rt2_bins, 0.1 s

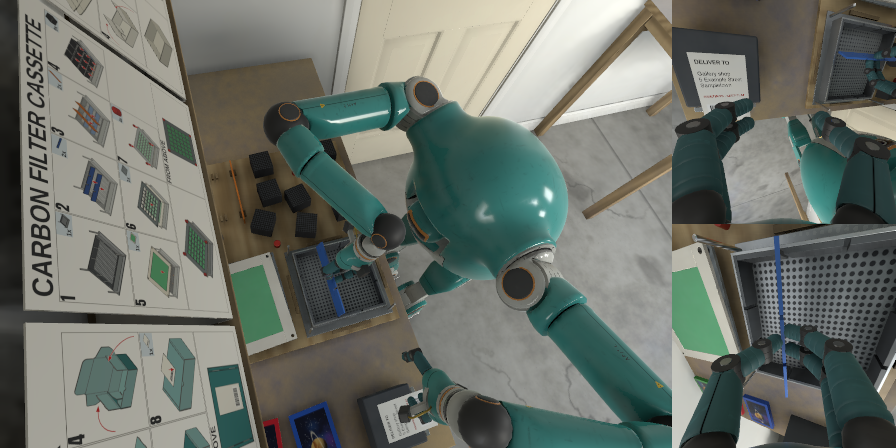R 397 20 79, 36 -5 -93, -92 12 -36, 0, tips 0 -9 145, 12 7 146, -12 7 146. L 367 297 185, -1 -33 -94, -14 -93 33, 67, tips 0 43 145, 12 -42 147, -12 -42 147. Base. Camera 608 233 1004, -27 -33 -91, -90 42 11

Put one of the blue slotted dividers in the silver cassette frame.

0 128 128 127 127 127 128 255 128 128 128 128 128 128 128 128 128 128 128 128 128 128 128 119 128 128 128 128 128 128 128 128 128 128 128 128
